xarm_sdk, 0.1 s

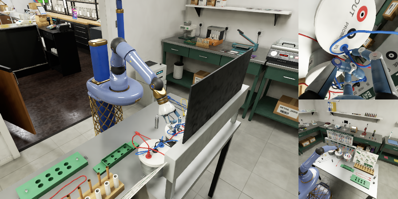R 696 -159 153, 55 -2 -83, 83 -5 55, 29, tips 0 28 101, 18 9 144, -18 9 144. Base. Camera 1103 -832 794, -56 65 -51, 75 66 2
arm.set_servo_cartesian([696.3, -159.5, 153.1, 146.5, -0.4, 86.9])
arm.set_gripper_position(176)
arm.move_thumb(0.0, 28.0, 100.7)
arm.move_index(18.0, 9.0, 144.0)
arm.move_middle(-17.9, 8.9, 144.5)
base.move(0.0, 0.0, 0.0)

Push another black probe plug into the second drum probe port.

arm.set_servo_cartesian([696.4, -159.5, 153.0, 146.5, -0.4, 86.9])
arm.set_gripper_position(156)
arm.move_thumb(0.0, 28.0, 102.7)
arm.move_index(15.4, 8.6, 146.0)
arm.move_middle(-15.4, 8.6, 145.8)
